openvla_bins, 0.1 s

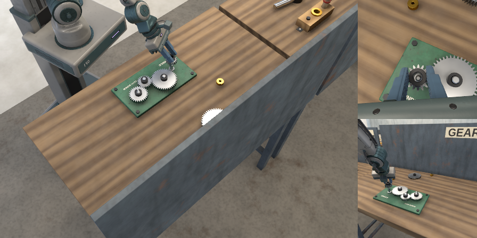R -27 -245 1362, 53 57 63, -30 82 -49, 27. Camera 1132, 0 -52 -85

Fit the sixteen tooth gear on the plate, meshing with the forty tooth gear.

128 131 133 128 128 128 0
